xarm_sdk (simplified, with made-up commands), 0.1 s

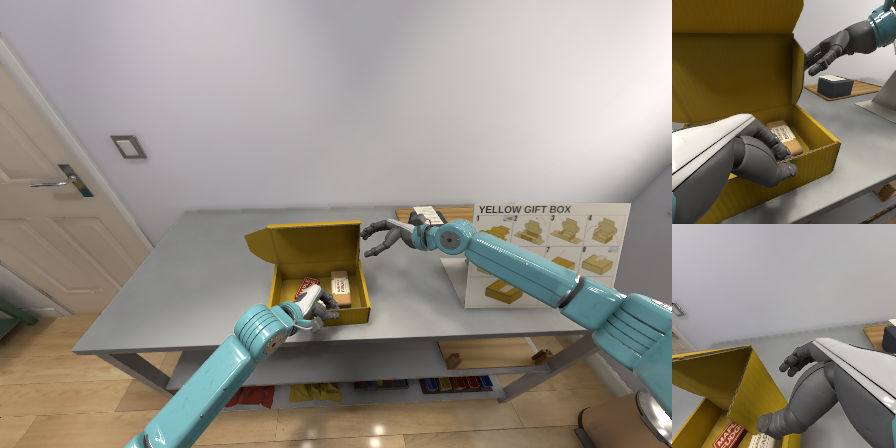R 566 -112 169, -3 84 -54, 99 -5 -14, 69, tips 15 4 124, 22 86 125, 5 90 124. L 425 -17 69, 1 -63 -78, -100 0 -2, 0, tips 16 -41 124, 20 -53 125, 3 -52 124. Base. Camera 127 -4 602, 77 -4 -63, -5 -100 0
right.set_servo_cartesian([566.1, -112.2, 169.5, -165.6, -55.8, 75.2])
right.set_gripper_position(607)
right.move_thumb(15.1, 4.2, 123.9)
right.move_index(22.4, 85.6, 125.2)
right.move_middle(4.8, 89.8, 124.5)
left.set_servo_cartesian([424.9, -16.7, 68.9, -178.9, -38.9, -90.7])
left.set_gripper_position(0)
left.move_thumb(15.5, -40.9, 123.8)
left.move_index(20.1, -52.5, 125.1)
left.move_middle(2.8, -52.3, 124.4)
base.move(0.0, 0.0, 0.0)

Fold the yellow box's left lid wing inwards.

right.set_servo_cartesian([566.3, -131.9, 170.1, -168.2, -55.3, 75.5])
right.set_gripper_position(643)
right.move_thumb(15.2, 3.1, 124.7)
right.move_index(21.1, 90.9, 125.2)
right.move_middle(4.1, 91.0, 125.0)
left.set_servo_cartesian([423.5, -16.3, 57.1, -180.0, -38.0, -89.9])
left.set_gripper_position(4)
left.move_thumb(18.5, -70.2, 109.2)
left.move_index(19.5, -32.3, 115.3)
left.move_middle(4.3, -43.2, 120.0)
base.move(0.0, -0.2, 0.0)
